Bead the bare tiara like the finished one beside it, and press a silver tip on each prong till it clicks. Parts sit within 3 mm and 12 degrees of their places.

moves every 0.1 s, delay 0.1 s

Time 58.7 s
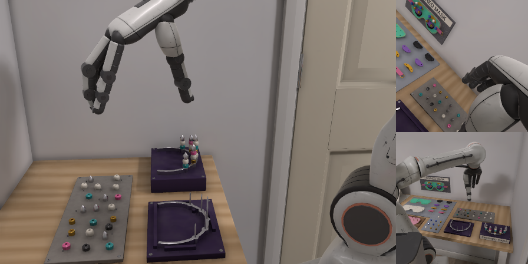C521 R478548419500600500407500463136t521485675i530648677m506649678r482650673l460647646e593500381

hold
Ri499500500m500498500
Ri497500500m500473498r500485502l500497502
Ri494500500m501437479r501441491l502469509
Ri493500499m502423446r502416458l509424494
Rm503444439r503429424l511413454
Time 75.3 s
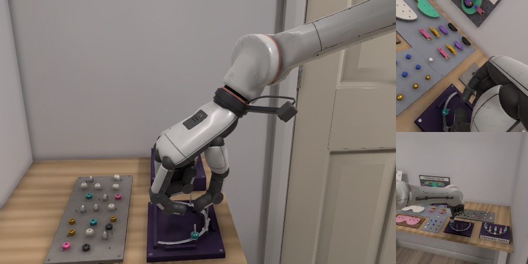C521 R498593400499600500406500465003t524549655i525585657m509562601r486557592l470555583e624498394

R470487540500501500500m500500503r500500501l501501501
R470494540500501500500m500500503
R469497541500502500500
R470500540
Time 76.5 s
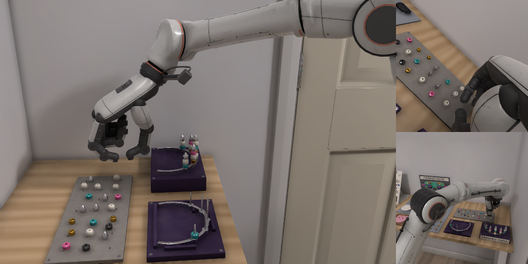C521 R460596452501600499405500469003t524549655i525585657m509562605r486557594l470556584e580515419

R494518508
R499509501
hold
hold
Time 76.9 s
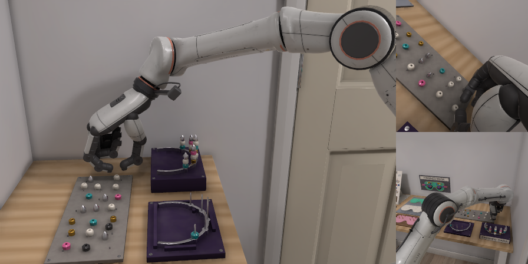C521 R456605457500600499405500470003t524549655i525585657m509562605r486557594l470556584e575520423

hold
hold
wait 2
R501498498
hold
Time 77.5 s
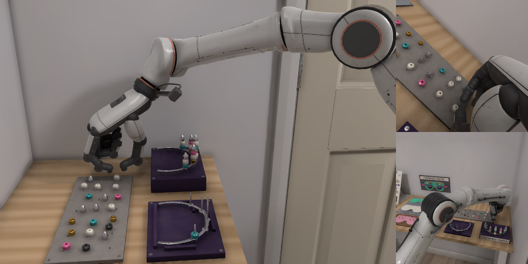C521 R456604457500600500405500470003t524549655i525585657m509562605r486557594l470556584e575520422

hold
hold
R500504497
R499509495
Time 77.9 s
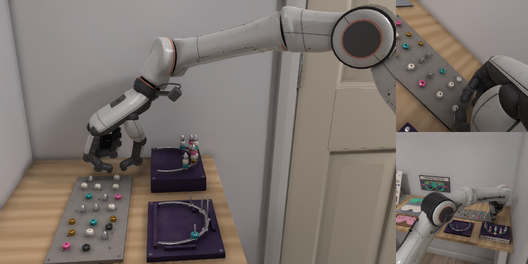C521 R456604457500600500405500470003t524549655i525585657m509562605r486557594l470556584e575520422

R500509496
R501505499t500503500i500497500
R501502500t500505500i501495500
R501501500i501495500
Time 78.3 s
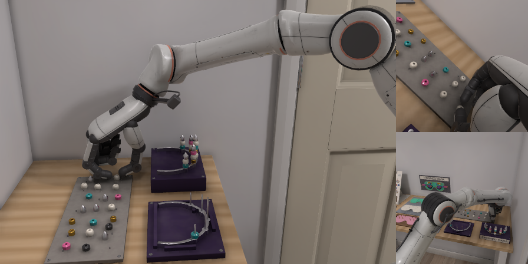C521 R456608456500600500405500470001t524550655i525584657m509562605r486557594l470556584e574520422

Rt500504500i501494500
Rt500499499i500499499
Rt500501498i500497498m500500499r500500499l500500499
Rt501504497i501496497m500500496r500501496l500500497
R501498499t501506497i501494497m500499495r500500496l501500496
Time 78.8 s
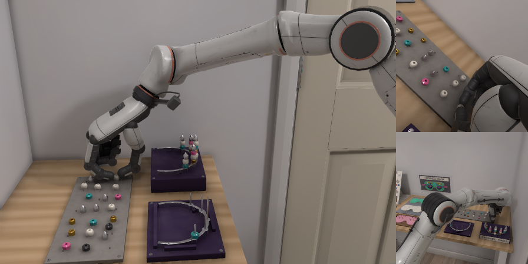C521 R455609456500600500405500470000t524552654i526580657m509562605r486557593l470556584e574521422

R501492500m500500495r500500496l501501496
R502486499t500504498i500496498m500500495r500500496l501501496
R507482493t500503499i500497499m500500496r500501496
R513483484m500500496r500501496l500501497
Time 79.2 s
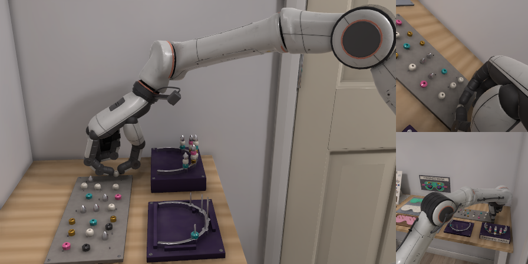C521 R456605455500600500405499470000t524552654i526580657m509562598r486557588l470557579e575520422

R522484473m500501497
R529486466i501497498r500502498l500501498
R533488461t501504499i501496498m500501498r499502498
R534490460t501505498m500501497r499501497l500501498
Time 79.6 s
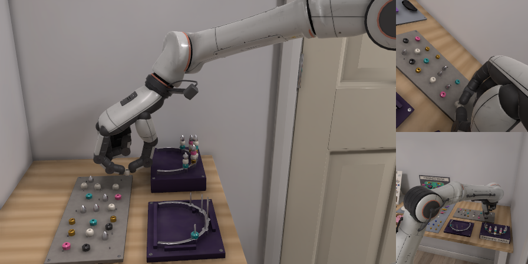C521 R466599443499600500405499470000t524552655i526580657m509563594r486559584l470558576e585511415

R534491460i501495498m500501496r499501497l500501497
R533492459500500499500t501506497i501494497r500501497
R534493459m500500498r500502498
R534494459t501507497r500502498
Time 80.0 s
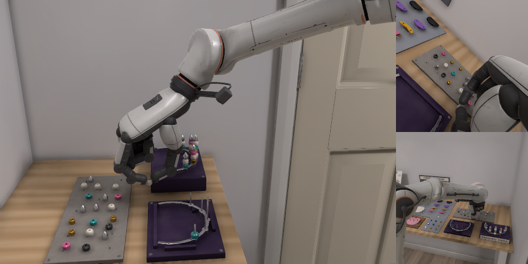C521 R480595425499600501404499471000t525552655i526580657m509564590r486560581l469559573e601502404

R534495459l500500499
R533496460
R531498462
R528500466
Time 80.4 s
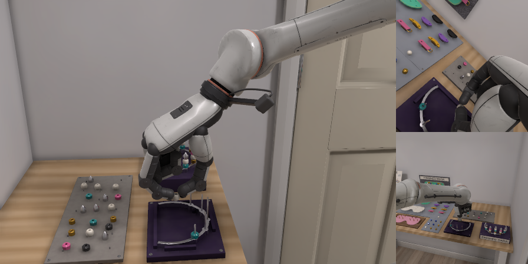C521 R495593407499600501404499471000t525552655i526580657m509563590r486561579l468559572e619498396

R521502475
R513503485
R505503493
R501501498
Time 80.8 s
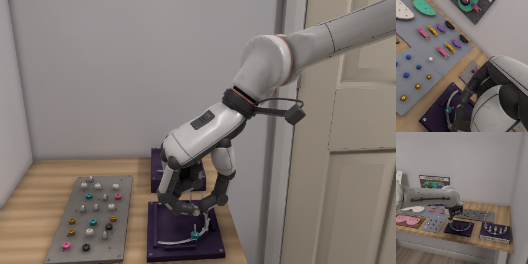C521 R502595398499600501404499471000t525552655i526580657m509563590r486561579l468559572e629498393

Rt500505498i500495498m500501499
Rt500503498i500497498m500500501r500499501l501500501
Rm500499503r500499503l501499502
Rm500499504r500499503l501499503
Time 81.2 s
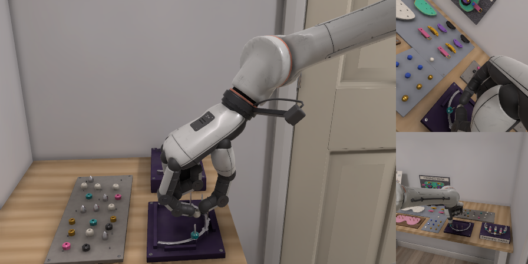C521 R502595398500600500404500470000t524552655i526580657m509564590r486561580l469559573e629498393

R500500501m500499503r500499503l501499503
hold
R500500501
hold
Rm500500502r500500501
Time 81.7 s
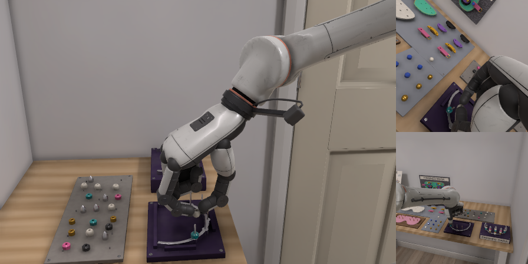C521 R502595398500600500405500470000t524552654i526580657m509562593r486560584l469558576e629498393

hold
R500500499
R499501497
R498502495
R499502495
R500503497
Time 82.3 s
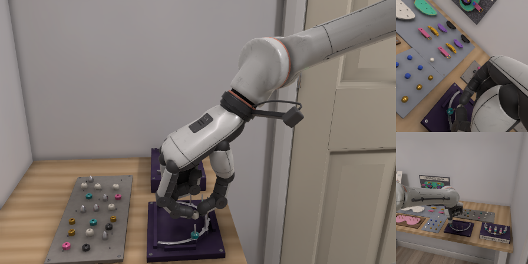C521 R502596397500600500405500470000t524552654i526580657m509562595r486560584l469558576e628498393

R500504500
R500504501
R500504501
R500505500
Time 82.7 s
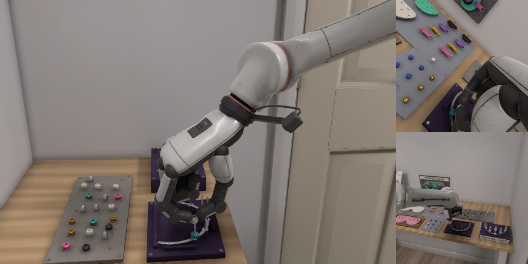C521 R501597396500600500405500470000t524552654i526580657m509562595r486560584l469558576e628497393

R501505500
R501505500
R500504500
R500505500
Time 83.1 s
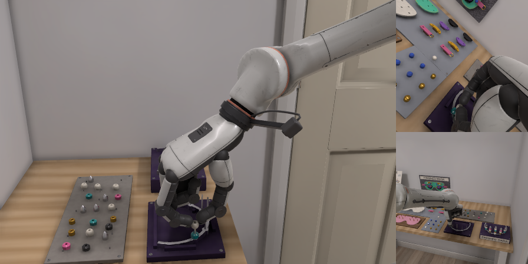C521 R501599396500600500404500470000t524552654i526580657m509562595r486560584l469558576e627497394

R500505500t501504499i501496499m500501499r500500499
R500505499m500501498r500500498l501500499
R500504499t500503499i500498499m500500499r500500499
Rt500501499i500500499m500499501r500500501l500500501
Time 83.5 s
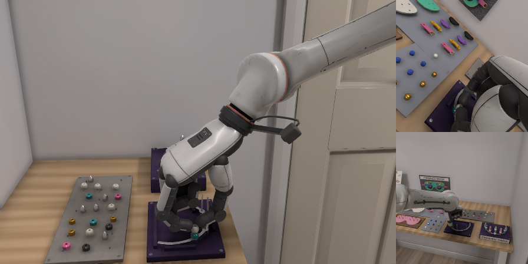C521 R501601396500600500405500470000t524552655i526579657m509563594r486560584l469558576e626498394

R500501500t500500499i500501499l500500501
Rt500498500i500502500
Rt500498500i499503500
Rt500498500
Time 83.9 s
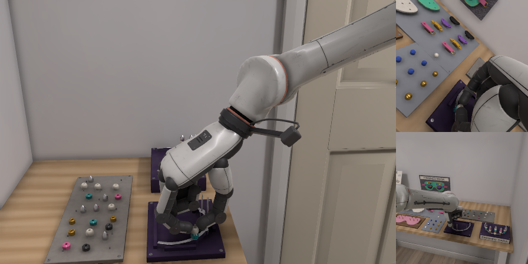C521 R501603396500600500404500470000t524551654i526580656m509562595r486560585l469558576e625498394

hold
Ri500502500m500500502r500499502l500499501
R501495500m500500506r500500503l500499502
R501489500t501500500m499500507r500500503
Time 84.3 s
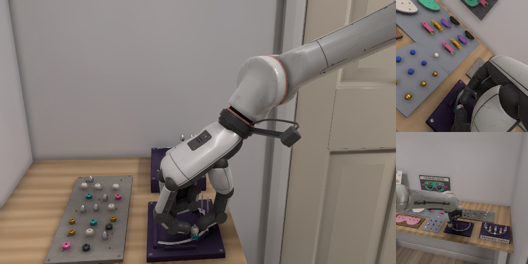C521 R501603396500600500404500470002t524549654i526583656m509562595r486559585l469557577e625498394

R495486502m499500507r500500503l501500502
R487488504m500500503r500500503l501500502
R474491508500499500500m500500503l501500502
R462494511r500500503l500500502
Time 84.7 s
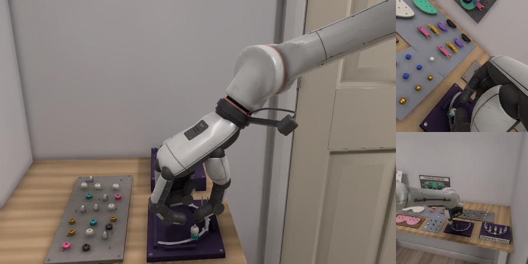C521 R499598397500600500405500470002t524549654i526584656m509561603r486559589l469557579e625498394

R454498513500499500500l500500502
R453501513500498500500r500499502l500500502
R452502514r500499502l500500502
R452503514500499501500
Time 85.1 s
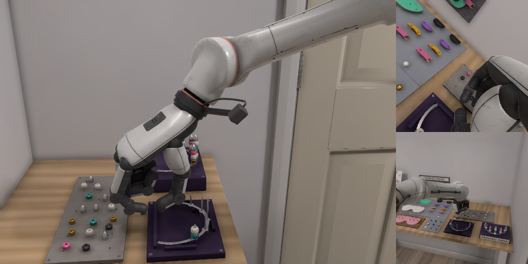C521 R480597402501600500405501468002t524549654i526584656m509561605r486559592l469556582e606500398

R451505514r500499501l501499502
R451507514500499502500
R454508513500499502500
R458510512500499502500
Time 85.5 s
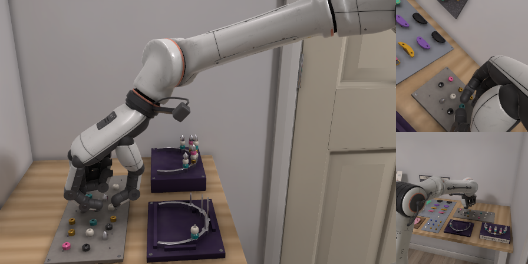C521 R459599409501600500406501466002t524549654i526584656m509561605r486558593l470556584e585508403

R468510509
R480510505
R492506502500500502500
hold
